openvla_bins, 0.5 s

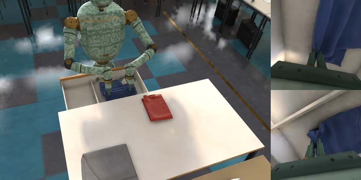R -215 25 1981, 0 76 64, -14 -64 76, 9. L -48 -9 2029, -1 76 65, -31 -62 72, 8. Base. Camera 2150, 4 -71 -70

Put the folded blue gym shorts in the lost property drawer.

138 166 120 120 134 130 11 138 166 119 120 129 126 12 128 128 128
